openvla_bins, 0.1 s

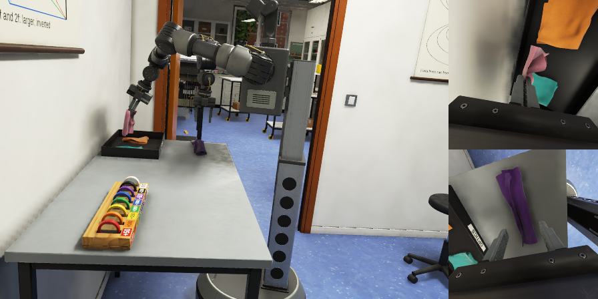R -109 -152 1831, -9 97 24, 99 7 8, 61. L -449 -181 1713, -52 84 17, 85 49 21, 3. Base. Camera 464, 9 -97 -25

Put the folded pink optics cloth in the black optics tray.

128 128 128 128 128 128 141 118 129 131 128 127 130 0 128 128 128
